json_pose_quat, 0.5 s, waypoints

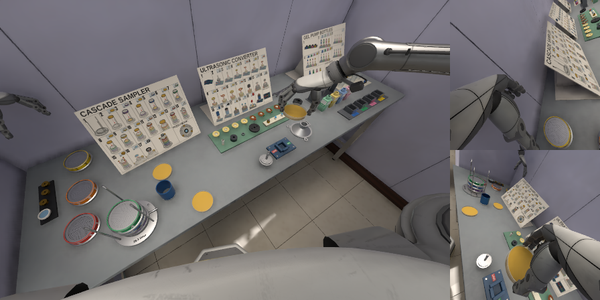R 559 -345 1074, 0 0 -100, 49 87 0, 79, tips 11 5 134, 25 99 136, 7 100 136, -11 95 132. L 652 600 1063, 0 0 -100, -88 47 0, 104, tips 9 11 132, 25 -113 134, 7 -114 134, -12 -115 130. Base. Camera 127 -12 1484, 58 -9 -81, -16 -99 0
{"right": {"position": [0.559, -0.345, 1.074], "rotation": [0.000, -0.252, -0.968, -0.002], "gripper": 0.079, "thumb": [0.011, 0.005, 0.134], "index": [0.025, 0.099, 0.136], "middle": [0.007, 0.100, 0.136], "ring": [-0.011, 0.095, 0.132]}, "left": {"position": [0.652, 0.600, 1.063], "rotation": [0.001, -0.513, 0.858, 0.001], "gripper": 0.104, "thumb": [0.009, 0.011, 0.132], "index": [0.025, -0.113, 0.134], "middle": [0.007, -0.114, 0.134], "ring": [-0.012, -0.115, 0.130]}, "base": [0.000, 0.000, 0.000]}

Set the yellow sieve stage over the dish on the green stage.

{"right": {"position": [0.545, -0.150, 1.074], "rotation": [0.001, -0.138, -0.990, -0.003], "gripper": 0.064, "thumb": [0.009, 0.028, 0.132], "index": [0.023, 0.086, 0.136], "middle": [0.008, 0.093, 0.135], "ring": [-0.010, 0.092, 0.132]}, "left": {"position": [0.653, 0.599, 0.888], "rotation": [-0.001, -0.517, 0.856, -0.001], "thumb": [0.009, 0.015, 0.130], "index": [0.025, -0.118, 0.132], "middle": [0.007, -0.118, 0.133], "ring": [-0.012, -0.118, 0.128]}}
